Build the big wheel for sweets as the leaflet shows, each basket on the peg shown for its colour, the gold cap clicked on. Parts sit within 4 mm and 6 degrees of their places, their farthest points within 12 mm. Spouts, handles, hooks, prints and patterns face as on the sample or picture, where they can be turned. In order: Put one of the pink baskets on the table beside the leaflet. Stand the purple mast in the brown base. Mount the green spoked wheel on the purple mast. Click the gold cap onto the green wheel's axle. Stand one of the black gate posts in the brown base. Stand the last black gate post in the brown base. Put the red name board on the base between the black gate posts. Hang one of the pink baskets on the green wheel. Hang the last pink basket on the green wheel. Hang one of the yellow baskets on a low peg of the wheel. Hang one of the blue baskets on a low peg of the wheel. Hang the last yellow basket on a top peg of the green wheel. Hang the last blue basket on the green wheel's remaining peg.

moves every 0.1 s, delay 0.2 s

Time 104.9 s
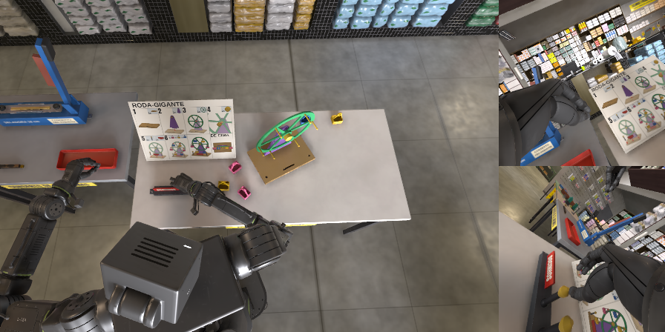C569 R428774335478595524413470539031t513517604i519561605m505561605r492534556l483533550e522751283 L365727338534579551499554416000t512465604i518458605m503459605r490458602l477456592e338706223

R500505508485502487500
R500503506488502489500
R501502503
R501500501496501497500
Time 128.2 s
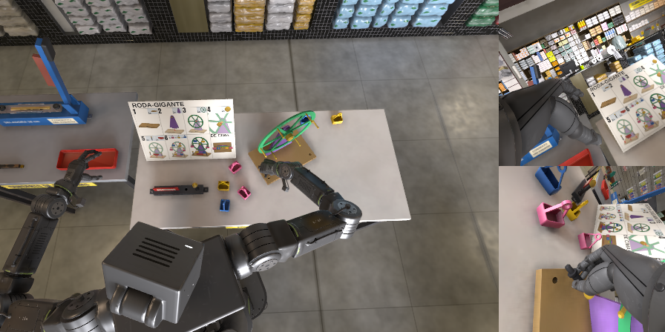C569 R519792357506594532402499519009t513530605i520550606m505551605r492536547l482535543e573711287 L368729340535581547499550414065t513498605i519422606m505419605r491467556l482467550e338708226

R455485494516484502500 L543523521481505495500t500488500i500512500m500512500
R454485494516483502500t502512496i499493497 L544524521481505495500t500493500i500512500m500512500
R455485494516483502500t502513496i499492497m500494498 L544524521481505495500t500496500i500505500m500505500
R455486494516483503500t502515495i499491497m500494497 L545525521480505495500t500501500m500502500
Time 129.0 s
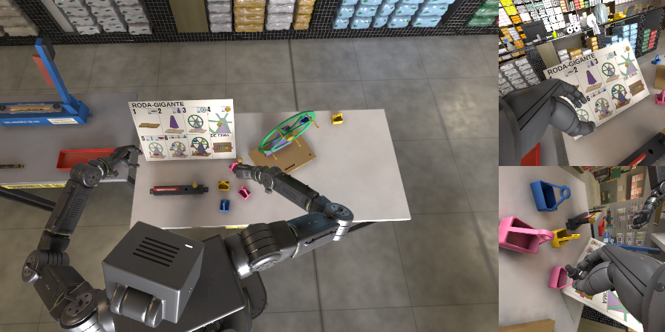C569 R489783355483576562402495480008t513530605i520550606m505551605r492536547l482535543e568719287 L397746353549587503491508401031t513482604i519438605m505438605r492466555l482467550e352718258

R450491496516483502500 L545525521481505495500t500501500i501500500m501500500r500500501l500500501
R448492497516483503500 L543525520482505496500m500497501r500500501l500500501
R446493498517483503500 L537521517484504496500t499509502i500496501l500500501
R445493500517483502500 L528516513488503497500
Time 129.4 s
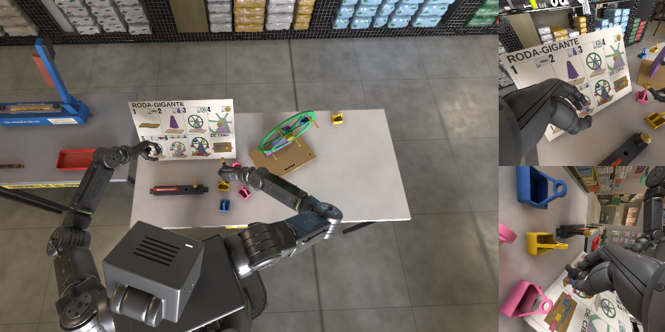C569 R471779354468563570409498460008t513530605i521550606m505551605r492536547l482535543e561727290 L412755361554582480484486402026t513479604i520440605m505440605r492466555l482467550e365719274

R445494501516483502500 L517509506493502498500
R444494502516483501500 L507504502
R444495503516482501500
R446495503516483501500
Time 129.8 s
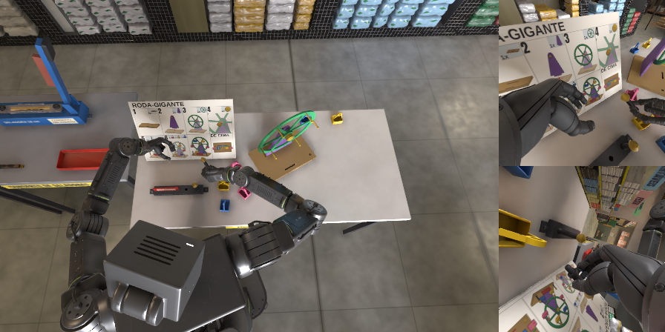C569 R452777355452548573418506442008t513530605i521550606m505551605r492536547l482535543e549735295 L420759364556577469481476405032t513483605i520439605m505438605r492466556l482467550e375717282

R453496503514485501500
R463496503511489501500
R478497502507493501500
Rt502513496i498493497m500495498
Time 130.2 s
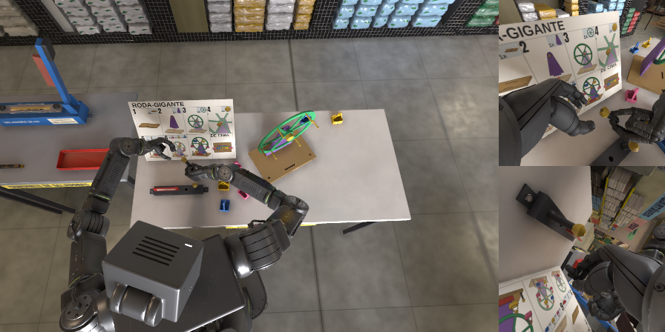C569 R435776356438535570430516431008t513530605i521550606m505551605r492536547l482535543e537740300 L420760364556577469481476405032t513483605i520439605m505438605r492466556l482467550e375717282

Rt502511497i498494498m500496499
hold
hold
Ri499493498
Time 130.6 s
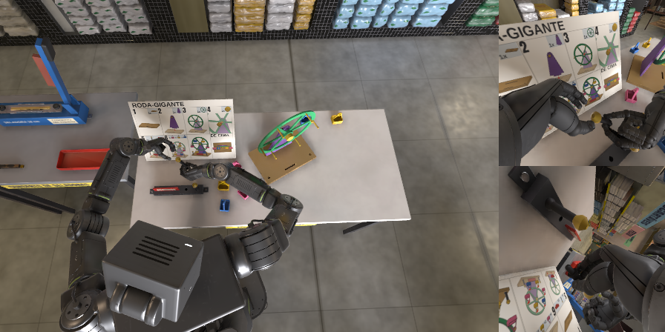C569 R433775356436533569432517429009t513530605i520551606m506551605r492536547l482535543e534741300 L420759364556577469481476405032t513483605i520439605m505438605r492466556l482467550e375717282

hold
L500499498
hold
L499499498
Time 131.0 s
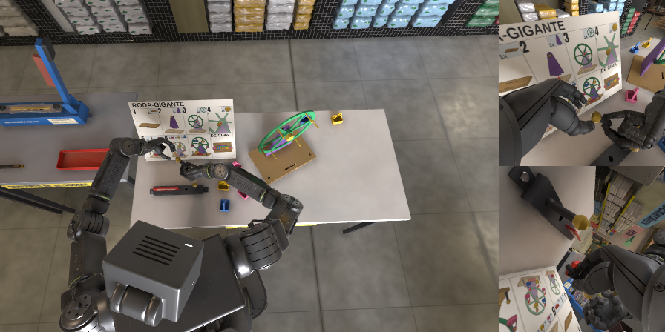C569 R432775356436533569432517429009t513530605i520551606m506551606r492536547l482535543e534741300 L420760364556577469481476405032t513483605i520439605m505438605r492466556l482467550e375717282

hold
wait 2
L503503497
L507507495499500501500
L510511493
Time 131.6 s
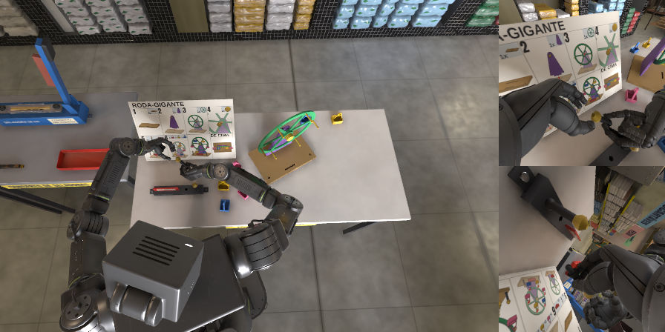C569 R433775356436533569432517429009t513530605i520551606m506551606r492536547l482535543e534741300 L420760364556577469481476405032t513483605i520439605m505438605r492466556l482467550e375718282

L511512493
L511512493499500500500e504503500
R499499498 L510511494
L506507495
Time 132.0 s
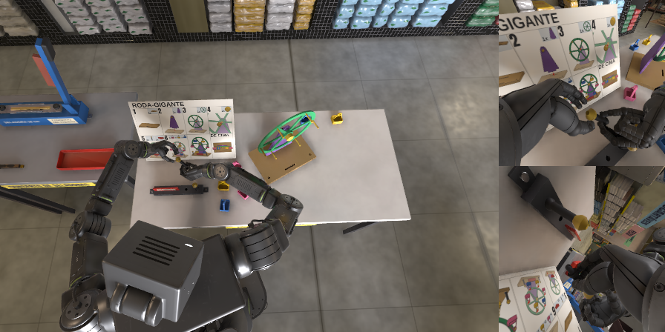C569 R433775356436533569432517429009t513530605i520551606m506551606r492536547l482535543e534741300 L423764362555577468481475405032t513483605i520439605m505438605r492466556l482467550e376719281

hold
R500499499
L500500499t500496500i500502500m500503500
Lt500494500i500505500m500505500
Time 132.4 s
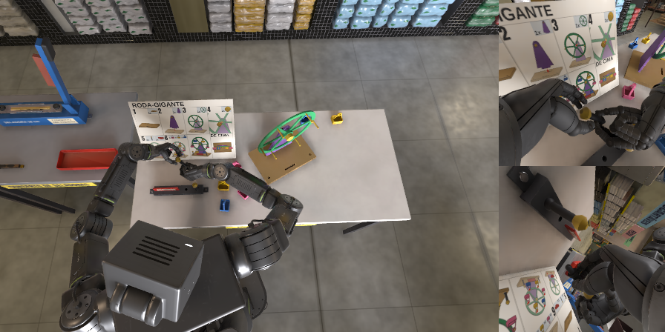C569 R432775356436533569432517429009t513530605i520551606m506551606r492536547l482535543e534741300 L425766361555577468481474405032t513483605i520439605m505438605r492466556l482467550e376720281

Lm500506500
Lt500495500i500505500m500506500
Lt500496500i500505500m500506500
Lt500496500i500505500m500506500
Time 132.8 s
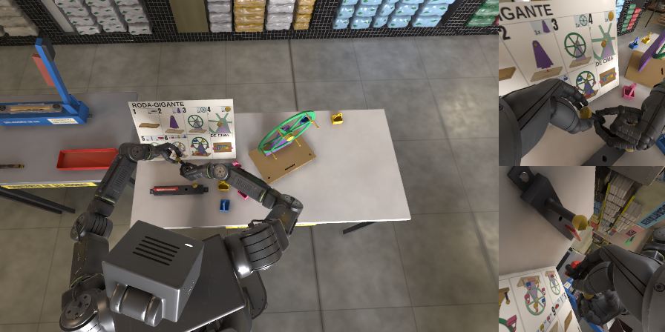C569 R432775356436533569432517429009t513530605i520550606m506551606r492536547l482535543e534741300 L425766361555577468481474405020t513477605i520444605m505444606r492466556l482467550e376720281

Lt500501500i500505500m500500499
Lt500498499i500501500m500502499
Lt500492498i500502499m500504498r500500499l500500499
Lt501488497i499503499m500506498r500500497l500500498
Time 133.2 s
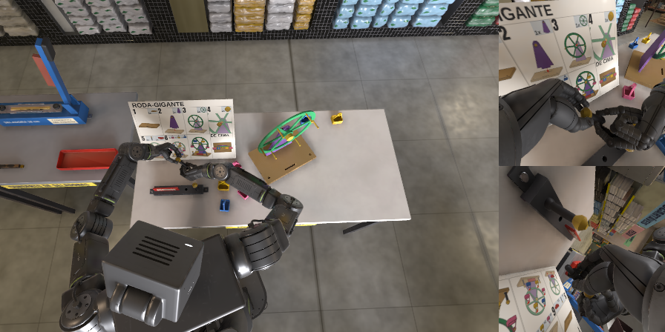C569 R432775356436533569432517429009t513530605i520550606m506551606r492536547l482535543e534741300 L425766361555577468481474405018t513477605i520448606m505446606r492466556l482467550e376720281

hold
Lt500491498m500506498l501500498
Lr500500498l501499498
Lr500500498
hold
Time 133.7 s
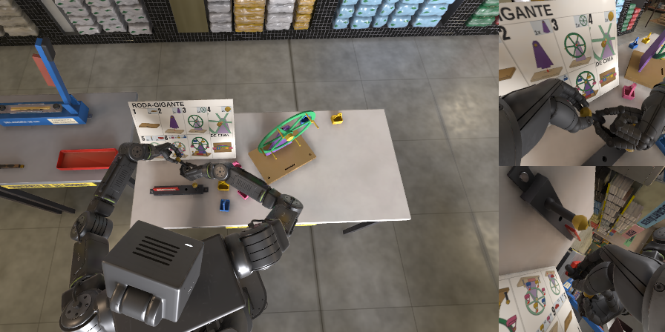C569 R432775356436533569432517429009t513530605i520550606m506551606r492536547l482535543e534741300 L425766361555577468481474405016t513475605i520447606m505446606r492466552l483466547e376720281

Lr500500498l500500498
hold
Rt500505498i500497499m500497499
Rt500499500i500499500m500499500 Lr500499498l500500498
Ri500501500m500501500
Rt500499500i500502500m500502500
Rt500499500i500503500m500503500
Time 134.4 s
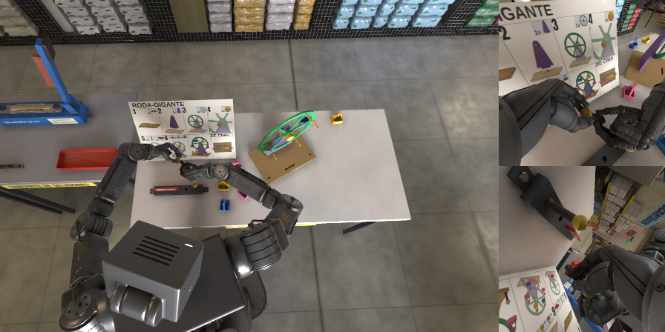C569 R432775356436533569432517429011t512528605i520551606m506551606r492536547l482535543e534741300 L425766361555577468481474405016t513475605i520447606m505446606r492466549l482466544e376720281

Rt500497500i500503500m500503500 Lr499499499l500499500
Rt500492500i499507500m500508500r500500502l500499503
Ri500506499m500505499r500499503
Ri500503499r500498504l501498505
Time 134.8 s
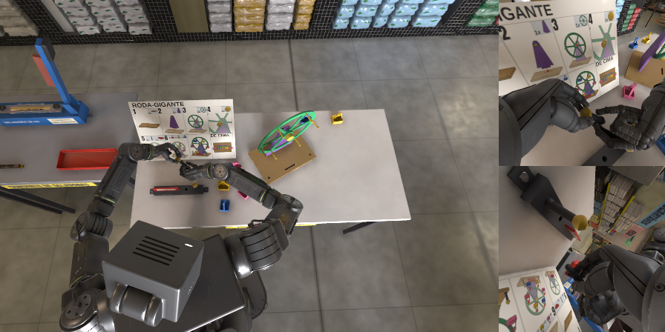C569 R432775356436533569432517429016t512526605i520554606m506555606r492536547l482535543e534741300 L425766361555577468481474405016t513475605i520447606m505446606r492465548l482466543e376720281

Rr500499505l500499503
Rr500500503l500500502
Rr500501503l500500501
R504497495r500500502l500500501
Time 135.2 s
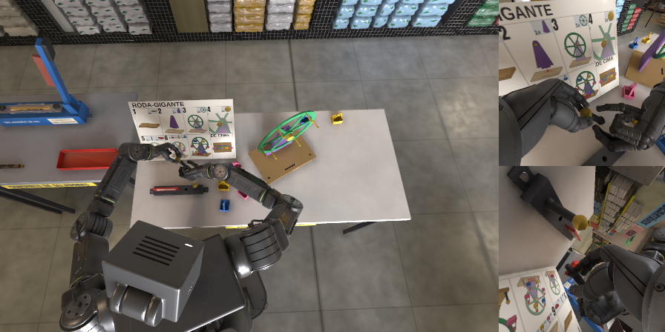C569 R432775356436533569432517429026t512520605i520559605m506559605r492534553l482533547e534741300 L425766361555577468481474405016t513475605i520447606m505446606r491465548l482465543e376720281

R511494487l500500501
R517491480l500500501
R520490477
R516491480
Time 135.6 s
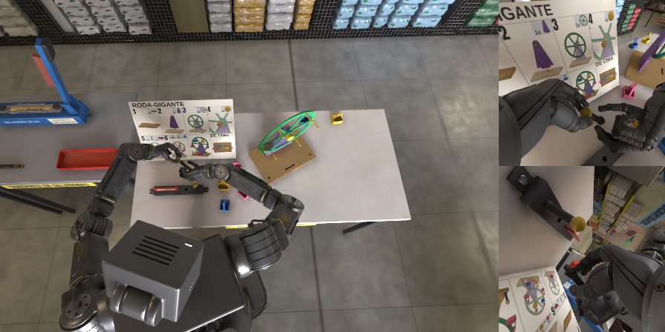C569 R435774354436533570432517429027t512520605i520558605m506559605r492534555l482533549e539740299 L425766361555577468481474405016t513475605i520447606m505446606r491465548l482465543e376720281

R509494488l501500501
hold
hold
Rl500499500
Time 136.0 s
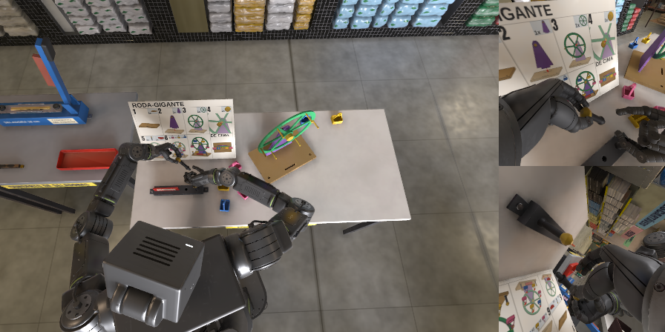C569 R440772349436533570432517429027t512520605i520558605m506559605r492534555l482533550e544738296 L425766361555577468481474405016t513475605i520447606m505446606r491465548l482465543e376720281

hold
R502499498
R508499498498504500500
R516499497496509500500 L500498497
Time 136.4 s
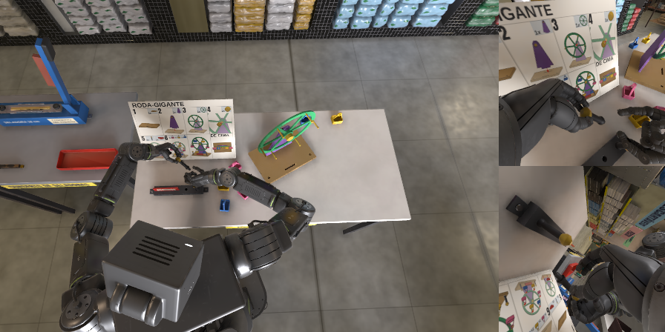C569 R440772348436533569432517429027t512520605i520558605m506559605r492534555l482532550e544738296 L425766361555577468481474405016t513475605i520447606m505446606r491465548l482465543e376720281

R525499497494514500500 L500490488501499502500
R532500496493518501500 L501482476501497503500
R535499495492520501500 L502475462502496505500t500490497i500504498r500499500
R536499495492521501500 L503473452502496507500t500489497i500505498
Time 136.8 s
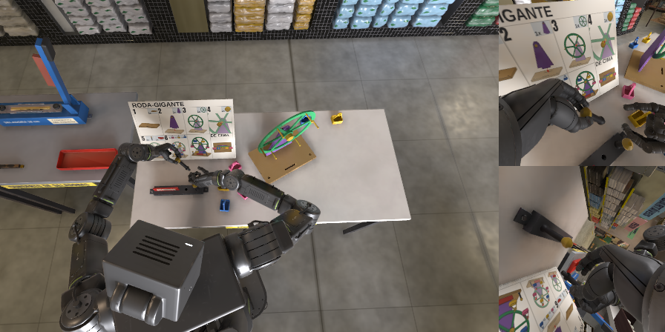C569 R448772348446537575422513438027t512520605i520558605m506559605r492534555l482532550e550736292 L425764358554578469483474405016t513475605i520447606m505446606r491465548l482465543e373720278

R537499496492521501500e506510451 L506485444502498511500t501488496m500507498r500499499l500500499
R537500496492521501500e500512448 L508499442501499514500t501487496
R538501497492522500500 L509509449500501514500
R538501497492522500500 L507512460499501512500t501488497m499508497
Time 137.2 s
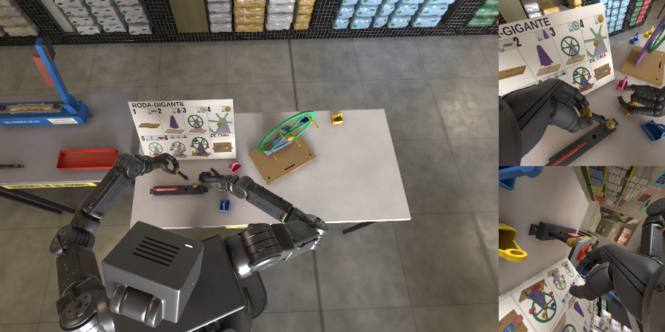C569 R460772347464545582410506457027t512520605i520558605m506559605r492534555l482532550e554738277 L427758341545585473489475404015t513475604i520448605m505446606r491464547l482465543e362721268

R538500498492522500500 L505510475
R538500497492522500500 L502505488499501504500
R538500497492522500500 Lt500492498i499503499m500506498
R538501497492522500500 L500500498
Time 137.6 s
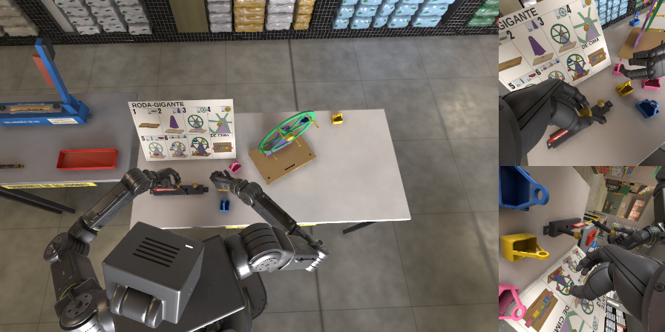C569 R474772347485553584402503481027t512520605i520558605m506559605r492534555l482532550e552741261 L428762331536589472492474404015t513475605i520448605m504446606r491464547l482465542e360722265

R538500497492521500500
R538500497492521500500e477507468
R538500497491521500500e475507471
R538500498491522501500
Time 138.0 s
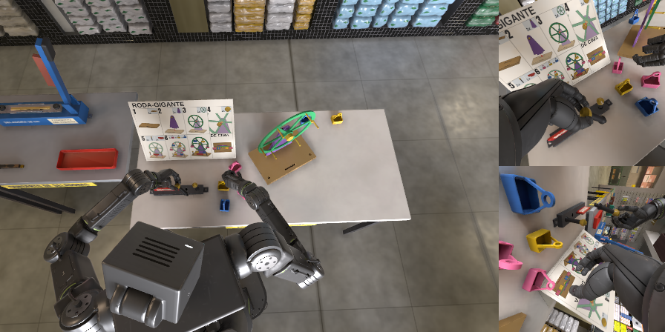C569 R488772346505561579400502505027t512520605i520558605m506559605r492534555l482532550e547742248 L428762331535589472491473404015t513475605i520448605m505446606r491464547l481465542e360722265

R537500498491522501500
R536500498492521500500
R532500498493518500500e487504491
R525500498494515500500e496501496
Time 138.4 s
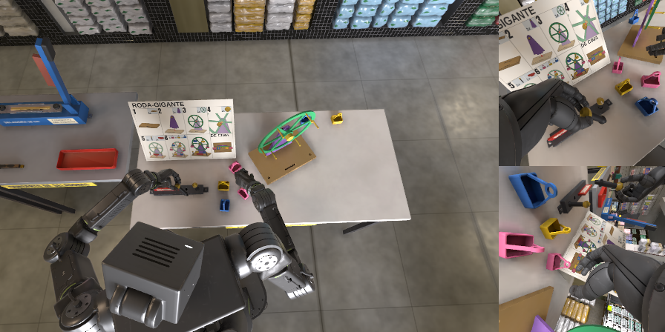C569 R501773346523569569404502529027t512520605i520558605m506559605r492534555l482532550e539744241 L428762331535589472491473404016t513475605i520448605m505446606r491464547l481465542e360722265

R516500499
hold
hold
hold
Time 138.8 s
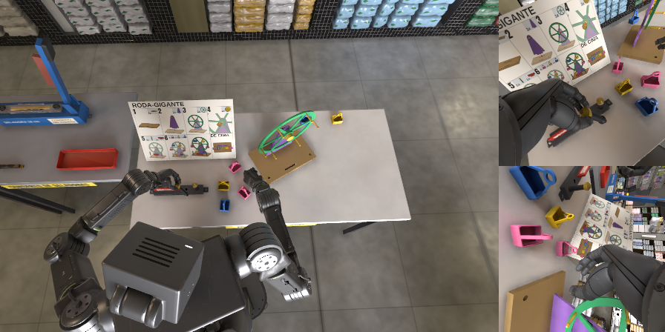C569 R508773345531572562409504541027t512520605i520558605m506559605r492534555l482532550e539744240 L428762331535589472491473404016t513475605i520448605m505446606r491464547l481465542e360722265

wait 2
B498494500
B494485500
B490475500
B486465500
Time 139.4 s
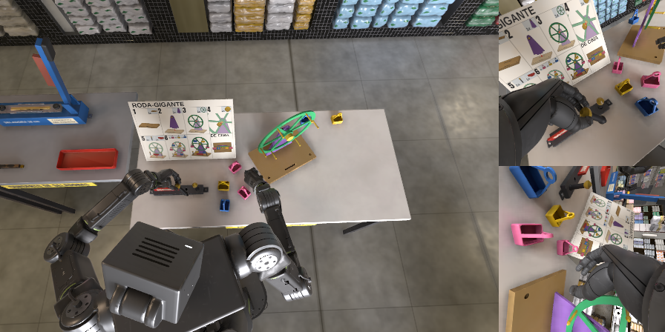C569 R509773345532572561409505541027t512520605i520558605m506559605r492534555l482532550e542744240 L429762331536589472491473404016t513475605i520448605m505446606r491464547l481465542e363722265

B483456499
B481449499
B479445500
B477441500
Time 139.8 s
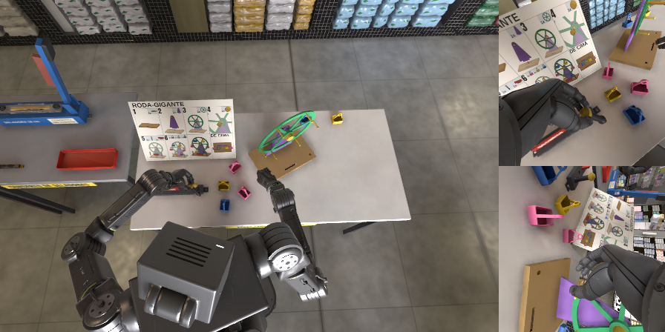C569 R528773345532572561409505542027t512520605i520558605m506559605r492534555l482532550e562744240 L448762331535589472491473404016t513475605i520448605m505446606r491464547l481465542e383722265

B476440499
B477440499
B478442500
B479446500
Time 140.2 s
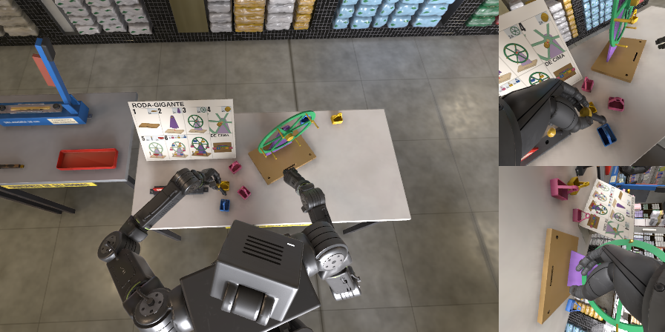C569 R556773346532572561409504542027t512520605i520558605m506559605r492534555l482532550e590744241 L476762332535589472491473404016t513475605i520448605m505446606r491464547l481465542e411722266

B481452499
B484460499
B488469500
B492478500
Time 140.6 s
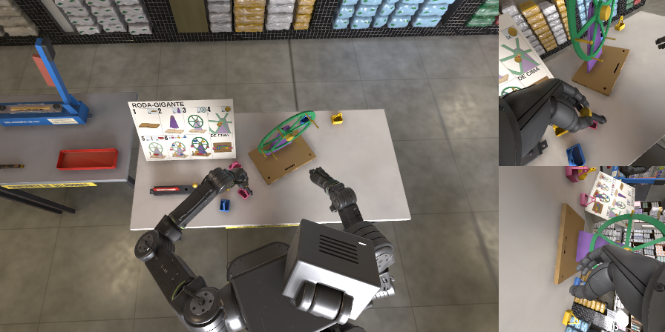C569 R581773346532572561409504542027t512520605i520558605m506559605r492534555l482532550e613744241 L502762332535589472491473404016t513475605i520448605m505446606r491464547l481465542e434722266

B496488500
R498499499
hold
hold
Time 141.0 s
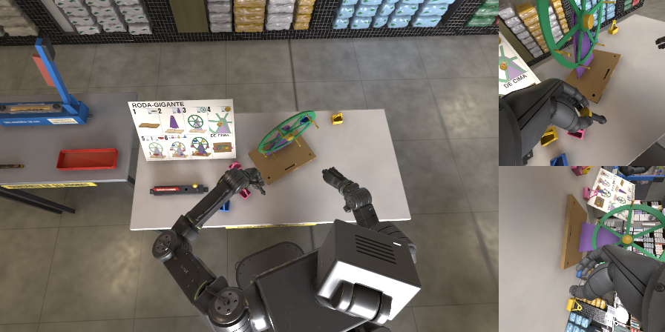C569 R590773346532572561409504542027t512520605i520558605m506559605r492534555l482532550e619744241 L510762332535589472491473404016t513475605i520448605m505446606r491464547l481465542e440722266

hold
hold
hold
hold
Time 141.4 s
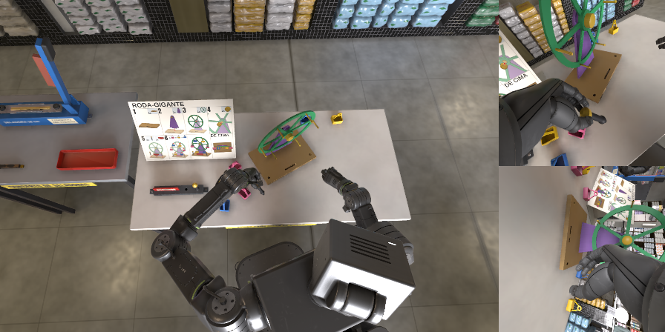C569 R589773346532572561409504542027t512520605i520558605m506559605r492534555l482532550e619744241 L509762332535589472491473404016t513475605i520448605m505446606r491464547l481465542e440722266

hold
L504505500502501503500
L511510502505502507500
L518516506508503511500
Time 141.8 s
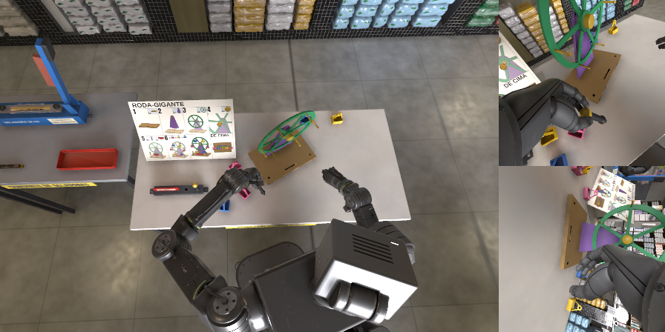C569 R589773346532572561409504542027t512520605i520558605m506559605r492534555l482532550e619744241 L509762332535589472491473404016t513475605i520448605m505446606r491464547l481465542e441722267

L522520512511504513500
L524522519512504514500t500491497m500507497
L525521525513505514500t500490497i499504499
L525519533513505514500t500488497i499505499m500508497
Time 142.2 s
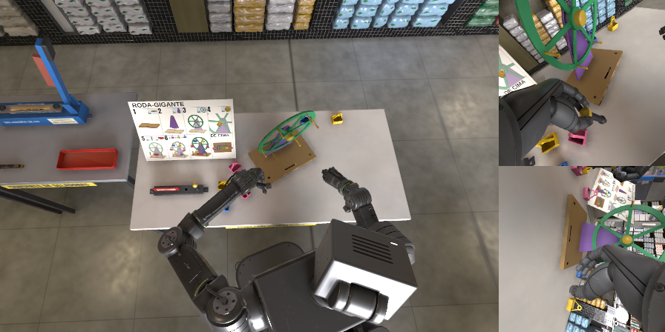C569 R590773346532572561409504542027t512520605i520558605m506559605r492534555l482532550e619744241 L515768336523595479490481402016t513475605i520448605m505446606r491464547l481465542e448725271

L523518537513506513500
L518517533511505510500
L512516524508503507500t501488496
L506511513505502504500
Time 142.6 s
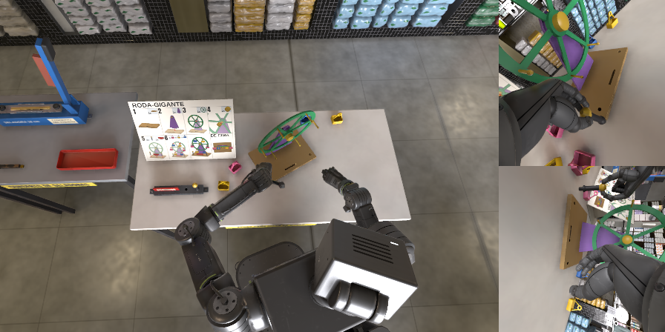C569 R590773346532572561409504542027t512520605i520558605m506559605r492534555l482532550e619744241 L523775347506599492486493401015t513475605i520448605m505446606r491464547l481465542e460726279

hold
Lt500490497
Lt500492498i499503499m500506497
hold
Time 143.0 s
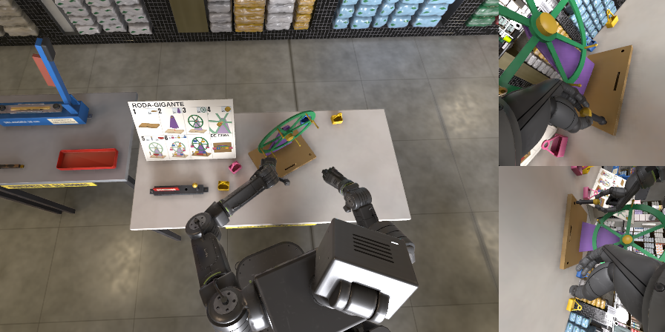C569 R590773346532572561409504542027t512520605i520558605m506559605r492534555l482532550e619744241 L525779352501600497483497401015t513475604i520448605m505446606r491464547l481465542e464726280

hold
L499502500t500491498
L498504501
L498504501
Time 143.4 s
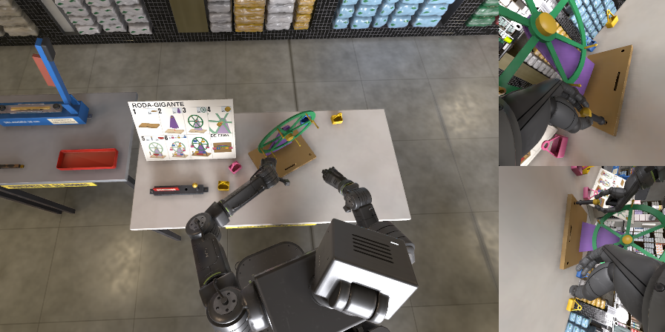C569 R590773346532572561409504542027t512520605i520558605m506559605r492534555l482532550e619744241 L525779352501600497483498401016t513476604i520448605m505447605r491464547l481465542e464726280

L499503500
L499503499
L499505499
hold
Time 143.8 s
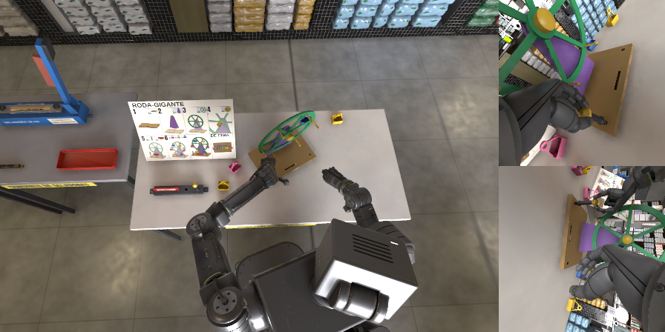C569 R590773346532572561409504542027t512520605i520558605m506559605r492534555l482532550e619744241 L524781353501600497483497401016t513476605i520448605m505447605r491464547l481465542e464727280

hold
Lt500489497i500503499
Lt500487496i500504498m500506498
Li499504499
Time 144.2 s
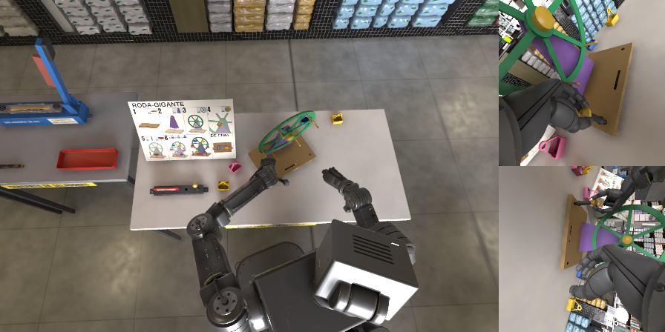C569 R590773346532572561409504542027t512520605i520558605m506559605r492534555l482532550e619744241 L524781353501600498483498401015t513476605i519448605m505447605r491464547l481465542e464727280

Lm500507498
L499501499
L499498499
L500497498
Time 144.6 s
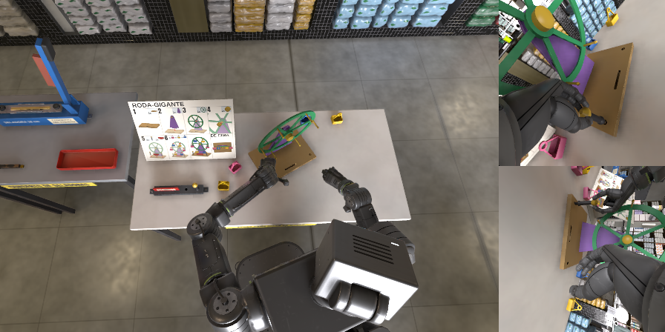C569 R590773346532572561409504542027t512520605i520558605m506559605r492534555l482532550e619744241 L524781353501600497483498401015t513475604i519448605m505446605r491464547l481465542e464727280

L501497496
L501497495t500490498
L501499496t500492498i500503499m500506498
L500501497
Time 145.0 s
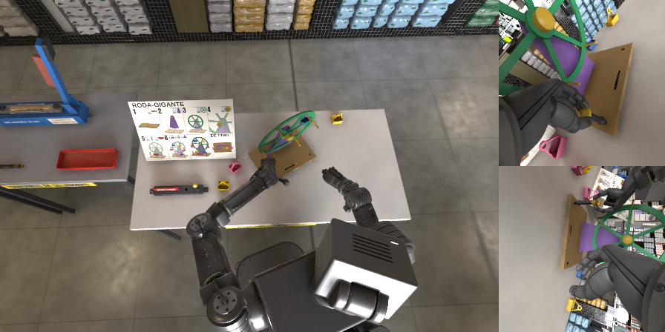C569 R590773346532572561409504542027t512520605i520558605m506559605r492534555l482532550e619744241 L525780353501600497484497401015t512475604i519448605m505446606r491464547l481465542e464727280

L500504498e500499501
L500504499t501491498
hold
L499503499t501490497i499504499m500507498
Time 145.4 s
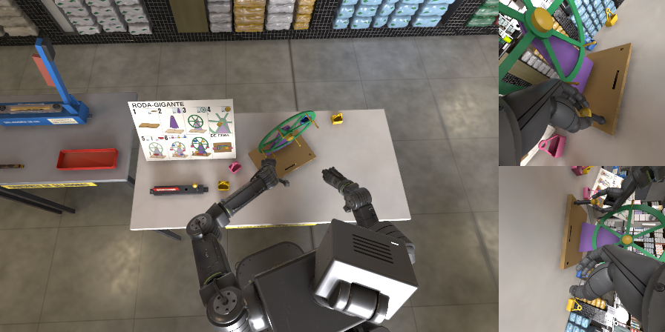C569 R590773346532572561409504542027t512520605i520558605m506559605r492534555l482532550e619744241 L525781352501600498483498401015t512475604i520448605m505446606r491464547l481465542e464727280

Lt501489497
Lt501487496m500508497
Li499505498
hold
L499504499t501488497
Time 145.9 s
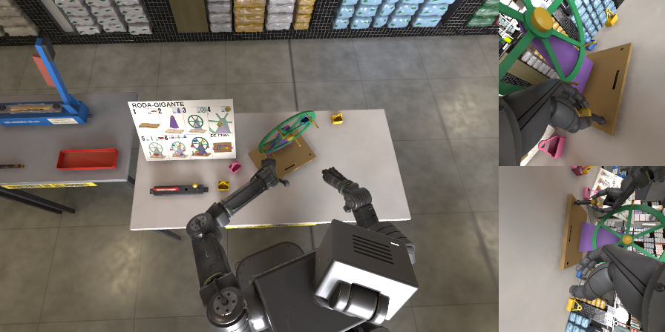C569 R590773346532572561409504542027t512520605i520558605m506559605r492534555l482532550e619744241 L525781352501600498483498401015t512475604i520449605m505447606r491464547l481465542e464727280

L499506498
hold
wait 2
L499500499
L499496499
